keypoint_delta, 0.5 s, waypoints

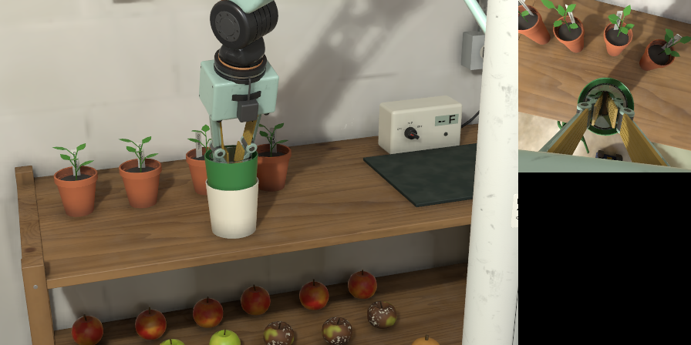R -68 612 1509, -11 95 29, 93 -1 37, 21. Camera 721, -1 37 93, 100 2 0

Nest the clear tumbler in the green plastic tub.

R500505499494500498507500503
